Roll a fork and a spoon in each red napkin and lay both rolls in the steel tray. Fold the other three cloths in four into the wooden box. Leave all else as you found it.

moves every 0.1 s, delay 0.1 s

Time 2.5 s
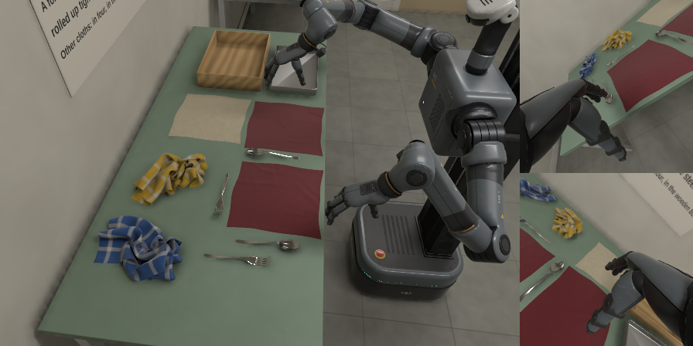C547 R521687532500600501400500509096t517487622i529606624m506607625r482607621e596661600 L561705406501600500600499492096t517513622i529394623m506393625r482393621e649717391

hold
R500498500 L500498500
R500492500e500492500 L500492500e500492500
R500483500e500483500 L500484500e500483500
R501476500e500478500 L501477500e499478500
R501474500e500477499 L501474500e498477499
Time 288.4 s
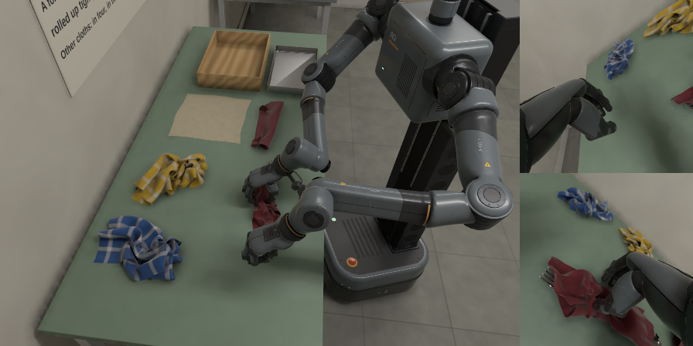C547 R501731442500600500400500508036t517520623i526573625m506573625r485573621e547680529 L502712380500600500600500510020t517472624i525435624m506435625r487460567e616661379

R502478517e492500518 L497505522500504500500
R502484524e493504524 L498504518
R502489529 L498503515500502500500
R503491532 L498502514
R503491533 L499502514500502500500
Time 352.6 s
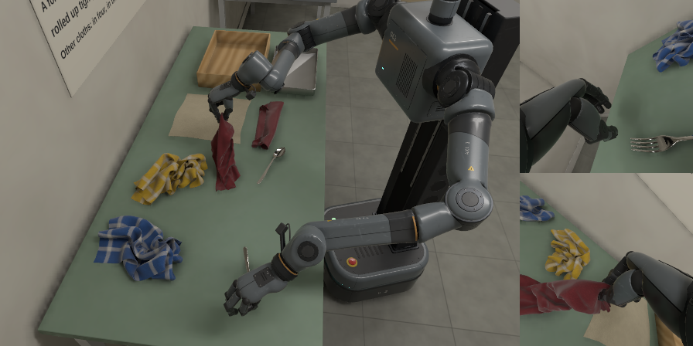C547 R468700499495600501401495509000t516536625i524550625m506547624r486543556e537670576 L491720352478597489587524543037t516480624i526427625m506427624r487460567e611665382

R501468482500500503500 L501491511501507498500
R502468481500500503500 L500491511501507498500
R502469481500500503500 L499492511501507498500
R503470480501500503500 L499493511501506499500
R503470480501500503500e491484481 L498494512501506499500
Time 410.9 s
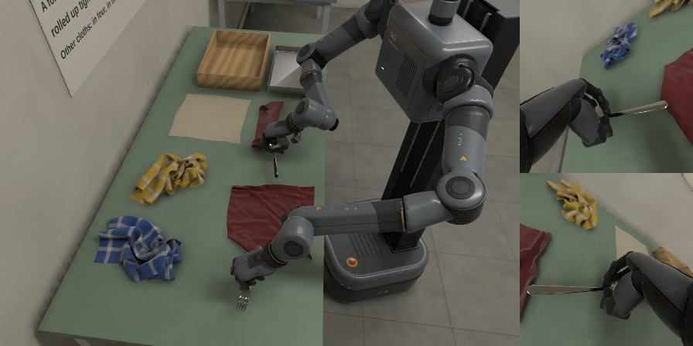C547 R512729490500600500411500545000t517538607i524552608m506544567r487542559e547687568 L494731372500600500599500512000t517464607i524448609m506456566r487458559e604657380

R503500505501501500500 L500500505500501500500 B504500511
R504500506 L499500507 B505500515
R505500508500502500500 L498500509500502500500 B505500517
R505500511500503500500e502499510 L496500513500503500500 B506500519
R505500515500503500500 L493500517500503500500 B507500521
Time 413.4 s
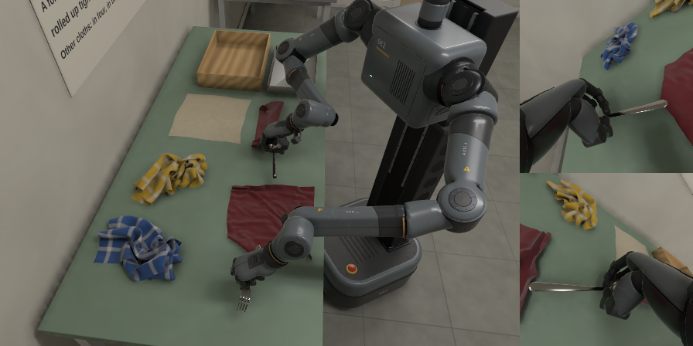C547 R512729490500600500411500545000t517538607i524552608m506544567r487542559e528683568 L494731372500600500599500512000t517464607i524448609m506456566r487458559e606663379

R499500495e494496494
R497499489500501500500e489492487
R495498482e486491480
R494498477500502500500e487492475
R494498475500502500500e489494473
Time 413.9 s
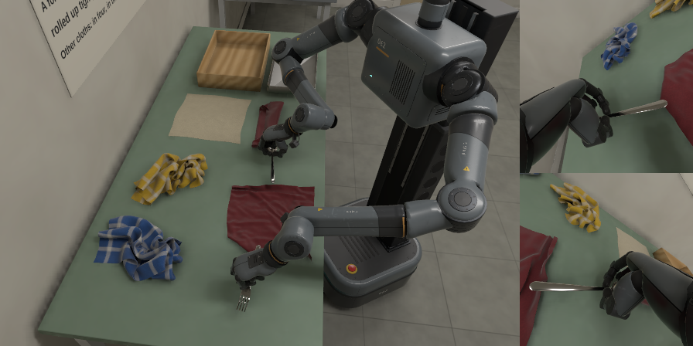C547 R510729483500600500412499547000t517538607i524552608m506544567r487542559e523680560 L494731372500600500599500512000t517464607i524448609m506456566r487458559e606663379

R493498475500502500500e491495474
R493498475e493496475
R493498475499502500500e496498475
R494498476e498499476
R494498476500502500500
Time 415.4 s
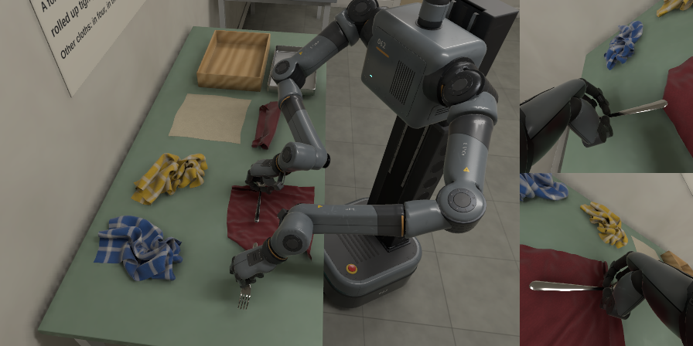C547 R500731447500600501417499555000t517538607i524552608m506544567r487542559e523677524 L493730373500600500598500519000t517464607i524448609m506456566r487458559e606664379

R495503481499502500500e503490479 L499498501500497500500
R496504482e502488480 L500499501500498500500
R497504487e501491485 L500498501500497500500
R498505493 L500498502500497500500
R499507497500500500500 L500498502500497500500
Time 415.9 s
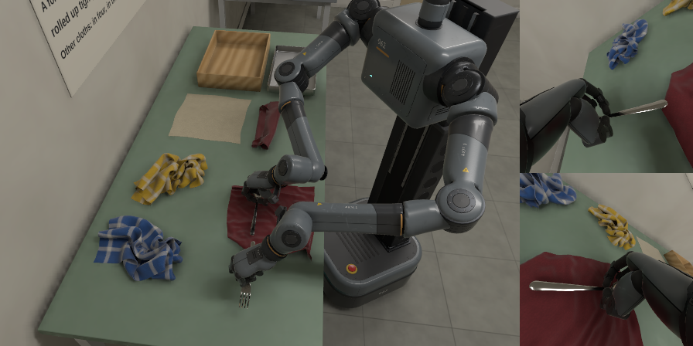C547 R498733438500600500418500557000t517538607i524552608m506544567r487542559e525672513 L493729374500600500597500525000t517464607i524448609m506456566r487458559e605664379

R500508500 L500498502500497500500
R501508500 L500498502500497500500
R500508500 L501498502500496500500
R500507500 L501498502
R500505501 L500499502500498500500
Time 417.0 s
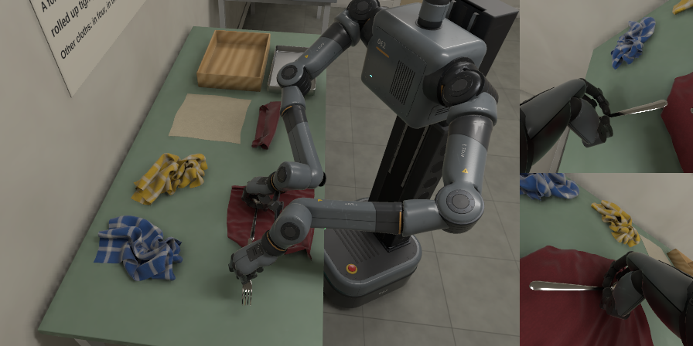C547 R498738437500600500418500557000t517538607i524552609m506544567r487542559e527673512 L493728375500600500595500531000t517464607i524448609m506456566r487458559e606665380

Rt500498500i500502500
Rt500497500i500503500
Rt500496500i500504500
Rt500493500i501509500m500500503r500499503
Rt501495500m500500505r500499505
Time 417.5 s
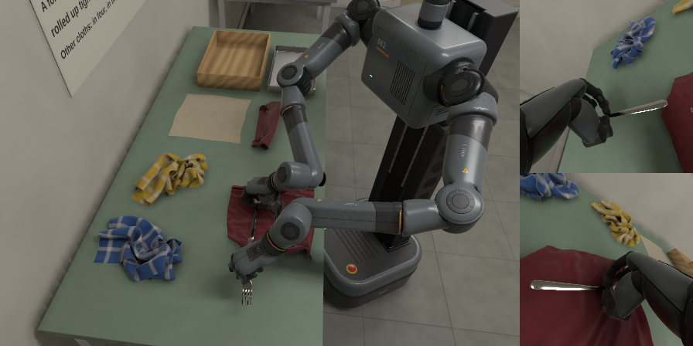C547 R498738437500600500418500557000t517534607i525556609m506544567r487542559e527673512 L493728375500600500595500531000t517464607i524448609m506456566r487458559e606665380

R500500500t500497500m500500506r500499506
Rm500500505r500500505
Rr500500503
hold
hold
R500496500
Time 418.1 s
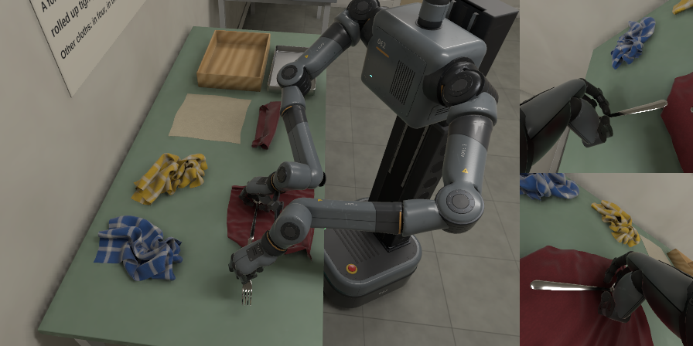C547 R498738437500600500418500557007t517530607i525563609m506544574r487540566e527673512 L493728375500600500595500531000t517464607i524448609m506456566r487458559e606665380

R500492500
R500487500
R500484501
R499484503e491489505 L501499502
R498485507500499500500e487485509 L501499505
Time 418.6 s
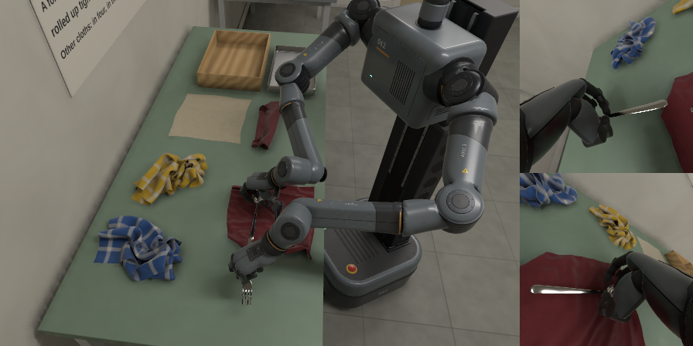C547 R498732438500600500418500557007t517530607i525563609m506544574r487540566e524670513 L493728375500600500595500531000t517464607i524448609m506456566r487458559e606665380

R497488514500497500500e485488517 L502499510
R496491521500495500500 L502499515
R494493524500494500500 L502498518
R494493525500493500500 L502498519
R494493525500493500500 L503499518
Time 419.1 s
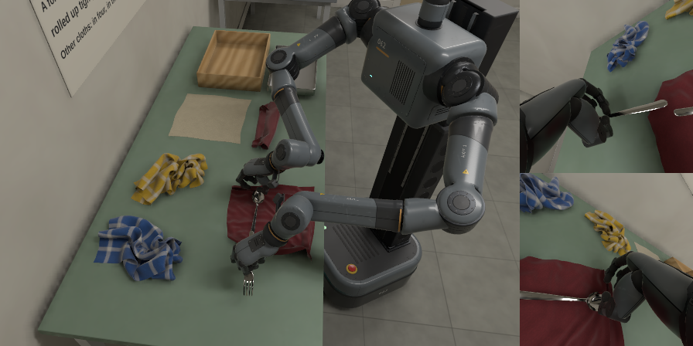C547 R495727448499600500413500549007t517530607i525563609m506544574r487540566e517667526 L494727383500600500595500531000t517464607i524448609m506456566r487458559e607666380

R494494525500494500500 L503499518
R494494524501494500500 L503499518
R494493524501494499500e493491528 L503499518
R494493524500494499500e494490529 L503499518
R494494524500494500500e496491529 L503499518
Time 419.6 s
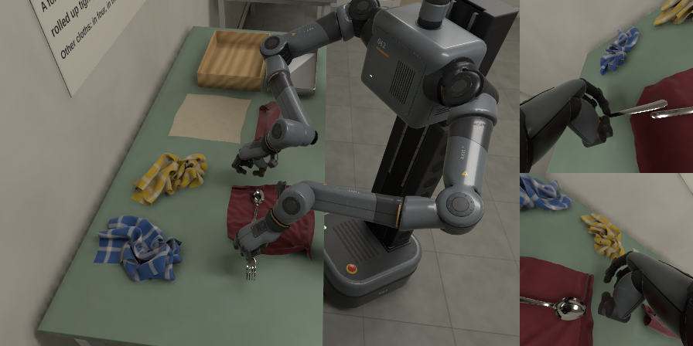C547 R492723462500600500407500538007t517530607i525563609m506544574r487540566e513663542 L495727393500600500595500531000t517464607i524448609m506456566r487458559e607668381

R495496522500495500500e498493525 L503500520
R496498518500496500500 L503501523
R498499515 L503502525
R498499514501498500500 L503503526
R498499513501498500500 L503503525
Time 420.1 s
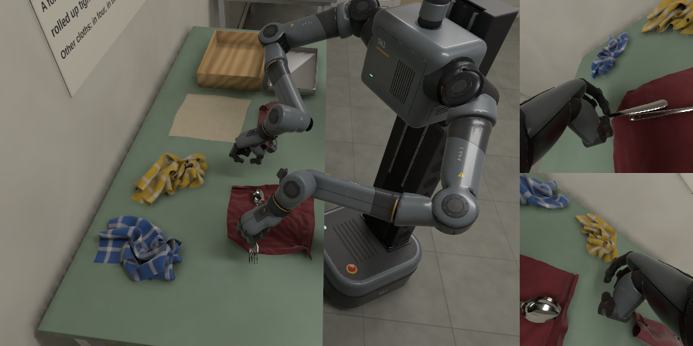C547 R490722471500600500405500531007t517530607i525563609m506544574r487540566e512661554 L497728405500600500595500531000t517464607i524448609m506456566r487458559e606672383

R498500513500498500500 L503503526
R498500513500498500500 L503503526e494505504
R498500514500498500500 L503503527
R498500514500498500500 L503502526
R498500513500498500500e501491514 L503502525
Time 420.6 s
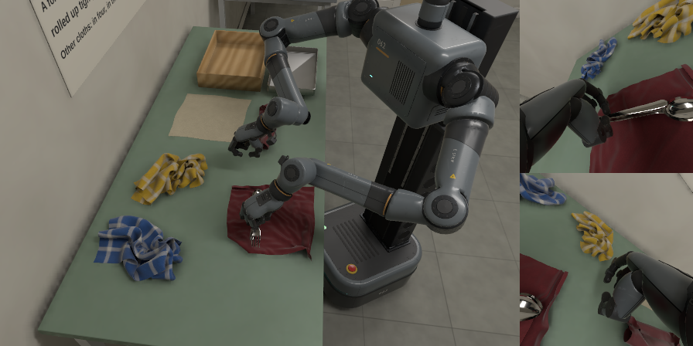C547 R489722479500600500404500528007t517530607i525563609m506544574r487540566e513659562 L498729419500600500595500531000t517464607i524448609m506456566r487458559e604676386

R498500510500498500500e501493511 L502502521
R499500507 L502502514
R500500504 L501501507
hold
R500500500
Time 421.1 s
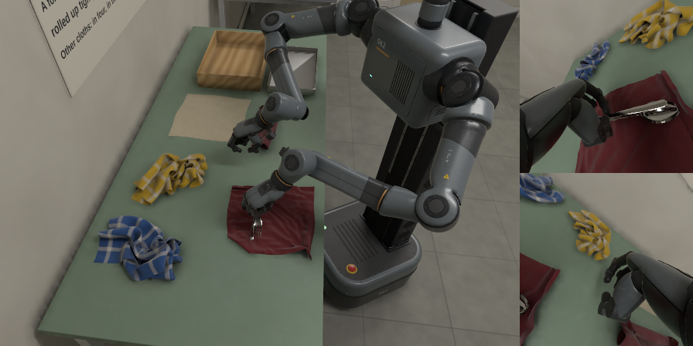C547 R488722482500600500403500526007t517530607i525563609m506544574r487540566e513657565 L499730426500600500595500531000t517464607i524448609m506456566r487458559e602678388

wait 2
L500501500
L500503500
L500506500
L500508500
L500509501
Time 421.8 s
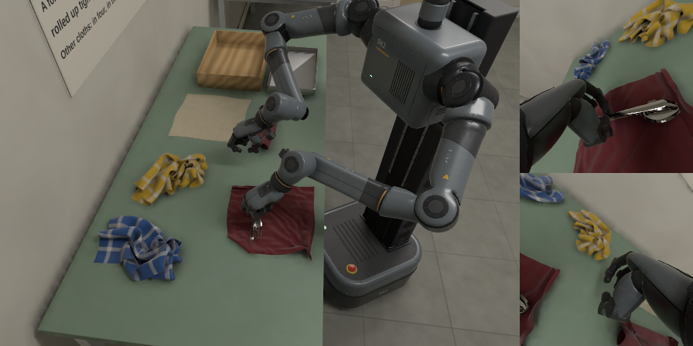C547 R488722482500600500403500526007t517530607i525563609m506544574r487540566e513657565 L499732426500600500595500531000t517464607i524448609m506456566r487458559e602678389

L500509501
L500508500
L500508499
L500507500
L500505501
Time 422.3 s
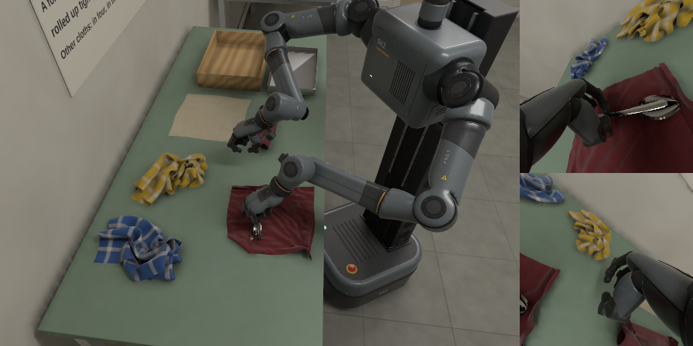C547 R488722482500600500403500526007t517530607i525563609m506544574r487540566e513657565 L499737426500600500595500531000t517464607i524448609m506456566r487458559e602680390

hold
L500500500
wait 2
Lt501498499i500502499
Lt501500500i500501500
Lt500501500i500499500
Lt500502500i500498500
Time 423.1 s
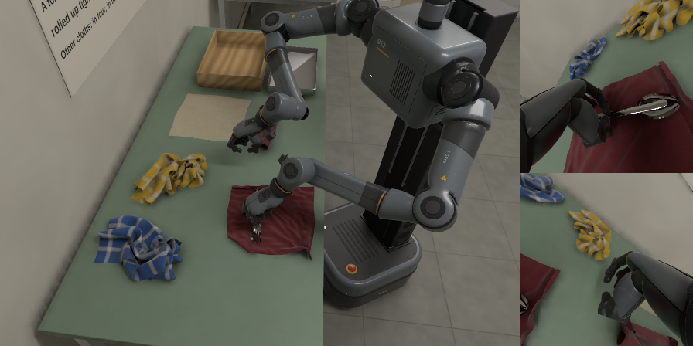C547 R488722482500600500403500526007t517530607i525563609m506544574r487540566e513657565 L499738426500600500595500531000t517464607i524448609m506456566r487458559e602680390

Lt500503500i500497500
Lt500503500i500497500
Lt500507500i501491500m500500504r500501503
Lt500504500m500500506r500501505
Lm500500506r500501505
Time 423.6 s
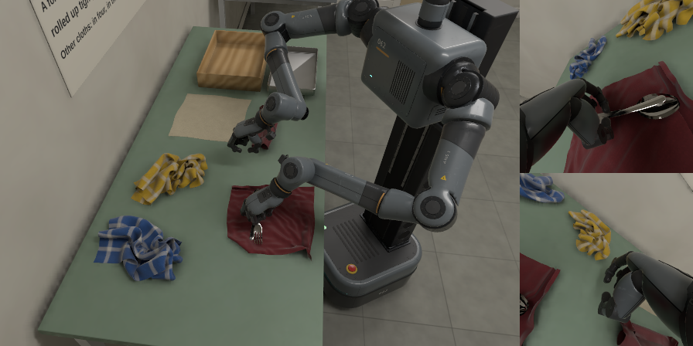C547 R488722482500600500403500526007t517530607i525563609m506544574r487540566e513657565 L499738426500600500595500531005t517470607i525440609m506456568r487458560e602680390

Lm500500505r500501505
hold
Lm500500502
hold
hold
L500496500
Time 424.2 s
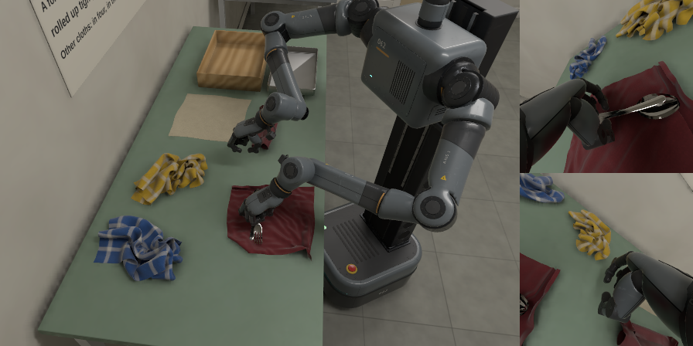C547 R488722482500600500403500526007t517530607i525563609m506544574r487540566e513657565 L499738426500600500595500531008t517471607i525437609m506456575r487460566e602680390

L500492500
L500487500
L499484499
L496483493500502500500
L492485487500505500500
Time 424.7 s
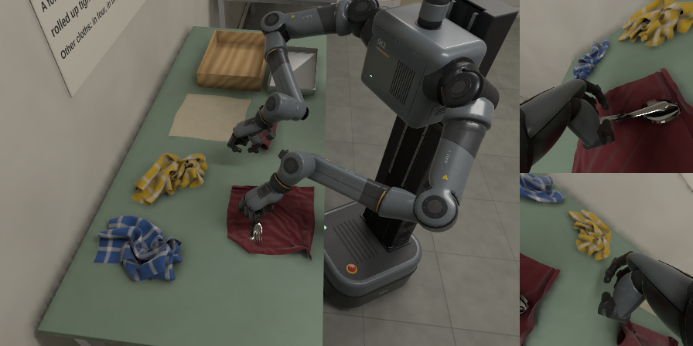C547 R488722482500600500403500526007t517530607i525563609m506544574r487540566e513657565 L498731425500600500595500530008t517471607i525437609m506456575r487460566e602678388

L487487481500508500500e496483491
L483489475500509500500
L482489473500509500500
L483489474500509500500
L486491479500508500500
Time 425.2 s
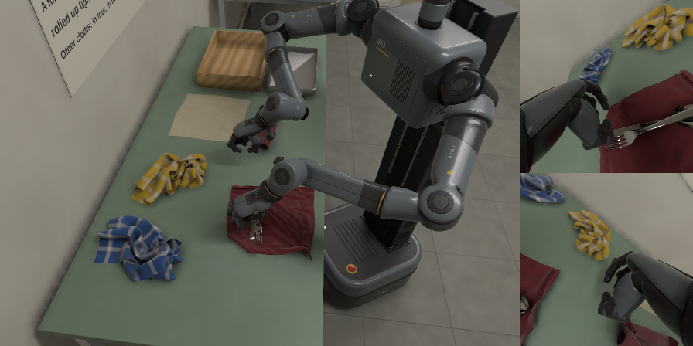C547 R488722482500600500403500526007t517530607i525563609m506544574r487540566e513657565 L490725412500600500599500514008t517471607i525437609m506456575r487460566e599669384

L490494485500506500500
L495497492
hold
hold
hold
hold
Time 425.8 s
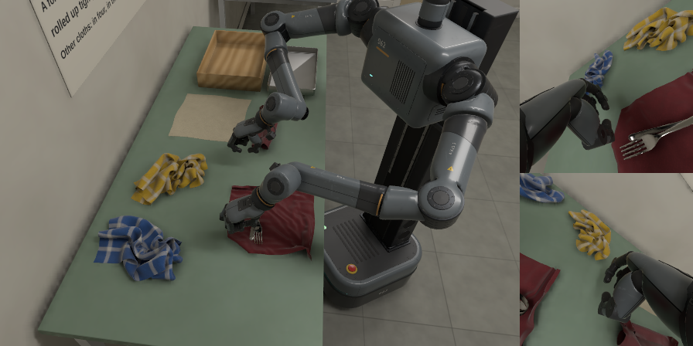C547 R488722482500600500403500526007t517530607i525563609m506544574r487540566e513657565 L487723408500600500600500509008t517471607i525437609m506456575r487460566e598667384

hold
Rt500497504i500505506m500500505
Rt500486513i501518515m500502521
Rt500472516i503533515m500523542
Rt500468510i503532507m500555542
Rt500473501i502522499m500553525
Rm500535507
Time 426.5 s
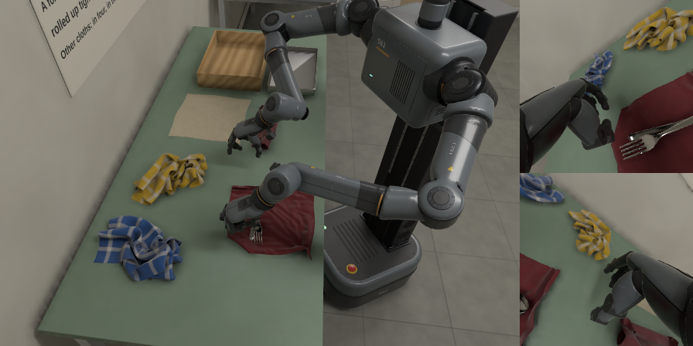C547 R488722482500600500403500526085t517495623i529603625m506590625r487540566e513657565 L487723408500600500600500509008t517471607i525437609m506456575r487460566e598667384

Rt500492499m500517500
Rm500508499
Rm500504499
Lt500501502i500498503m500500502
Lt500508509i501488511m500498514
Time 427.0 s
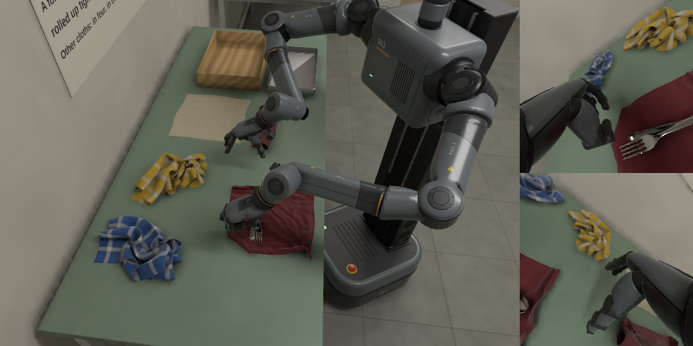C547 R488722482500600500403500526096t516487622i529606624m506607625r487540566e513657565 L487723408500600500600500509008t517471608i525436610m506456575r487460566e598667384

Lt500523515i502473515m500485534
Lt500533513i503464510m500456545
Lt501528506i503471502m500447532
Lt501518499m500455513
Lt500509498m500475501
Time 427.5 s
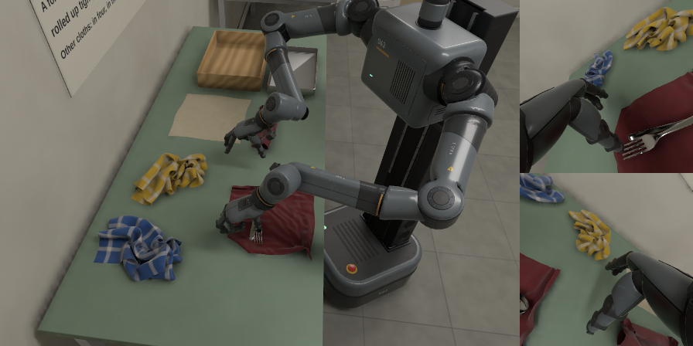C547 R488722482500600500403500526096t516487622i529606624m506607625r487540566e513657565 L487723408500600500600500509087t517506624i529396624m506409625r487460566e598667384

hold
hold
R500500497t500508502i500499501m500498500 Lt500494502i500501501m500501500
R499501494500499500500t500514502i499493501m500493500 L500500500t500487502i499507502m500507500
R498501491t500517501i499489501m500488500 L499501500t500484501i499511501m500512500
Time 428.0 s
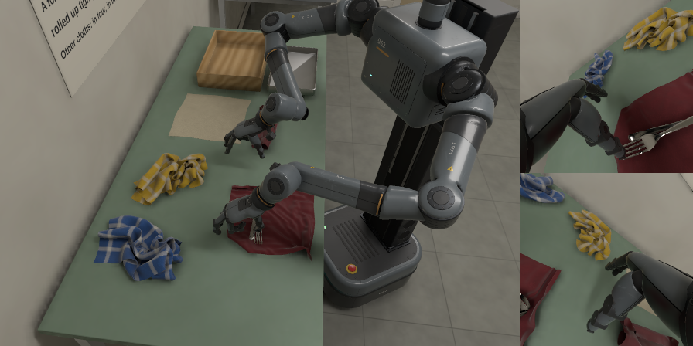C547 R488722481500600500403500525092t517494623i529602624m506604625r487540566e513658564 L487723408500600500600500509093t517506624i529397624m506396625r487460566e598667384

R498501489t500512500i499487500m500488500 L498501500500501500500i499514501m500512500
R498501488t500511500i499488500m500488500 L498501500t500492500i499510500m500512500
R499501488500499500500t500512500i499488500m500488500 L499501500t500490500i499510500m500512500
R498501488i499488500m500488500 L499502500t500486500i499510500m500512500
R498501488t500506500i499488500m500488500 L499502501500501500500t500488500i499510500m500512500
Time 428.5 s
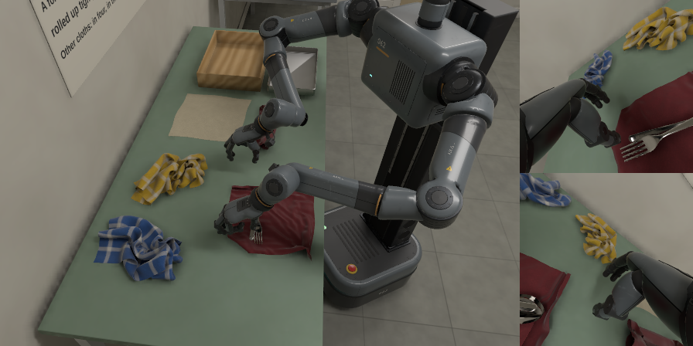C547 R487723475500600500403500524055t517513624i527584625m506586625r487540566e513659559 L486724408500600500600500508059t517489624i527414625m506414625r487460566e597667384

R498501487t500503500i500495500m500489500 L499501501t500497500i499510500m500511500
R498501487t500502500i500495500m500495500 L499501500t500498500i500505500m500505500
R498501488500499500500t500503500m500497500 L499501500t500502500m500501500
R498501488t500503500 L498501500500501500500t500496499i500502499m500502499r500500499
R499501488i500498500m500497500 L498501500t500499500i500503500m500502500r500500501
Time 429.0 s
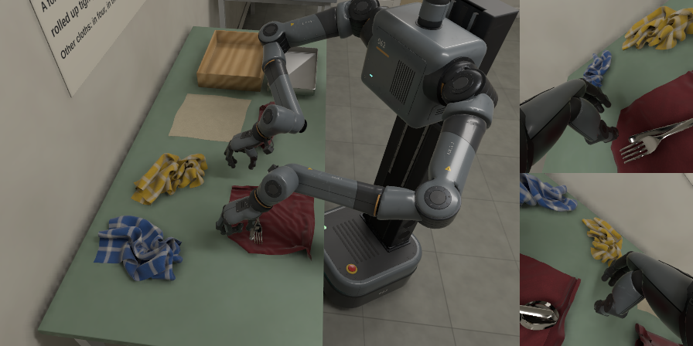C547 R486723468500600500403500524039t517518624i526573625m506574625r487540566e512660553 L485725408500600500600500507041t517482624i526424625m506425625r487460566e597668385

R498502488i500499500m500499500 L499502500t500498500i500503500r500500501
R498503489499499500500t500501500i500501500 L499502500t500494499i500504499m500503499r500500498
R499503489i500501500m500501500e499499490 L499503501t500499500i500500499m500501500r500501500
R499504490 L499503501500501501500i500499500m500499500r500500501
R499505490 L499504500
